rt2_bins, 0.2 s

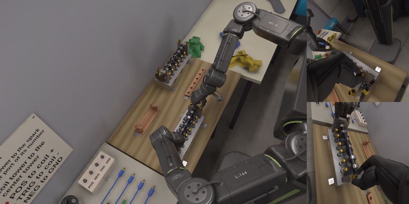R 422 -23 157, -19 -11 -98, 81 54 -22, 3, tips 12 28 104, 13 48 105, 6 38 53, -9 35 48, -18 35 43. L 438 229 157, 8 19 -98, 40 89 21, 2, tips 14 -28 104, 13 -48 105, 6 -38 53, -8 -35 48, -18 -35 43. Base. Camera 275 560 1108, 33 -45 -83, -88 -46 -10

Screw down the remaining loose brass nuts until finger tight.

0 128 127 128 129 128 59 255 128 128 128 128 128 128 128 128 128 128 128 128 128 128 128 128 128 128 128 129 63 255 128 128 128 128 128 128 128 128 128 128 128 128 128 128 128 128 128 128
